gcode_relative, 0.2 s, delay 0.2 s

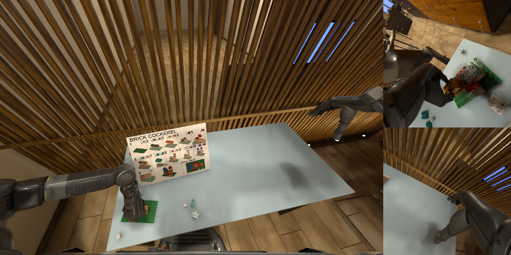R 395 -470 444, 0 0 -100, 100 0 0, 96, tips 15 -12 123, 21 106 124, 4 106 125, -13 107 122, -28 104 102. L 209 230 73, 14 -24 -96, 98 -7 16, 15, tips 15 -26 124, 15 -67 125, 7 -45 62, -10 -43 56, -22 -42 51. Base. Head 0 46. Camera 71 -1 760, 70 0 -72, 0 -100 0

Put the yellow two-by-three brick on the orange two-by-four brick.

T2 G91 G1 X3.7 Y2.6 Z0.3 A-0.5 B0.5 C0.0 S0.0
T2 M100 (index) -0.4 -2.0 1.0
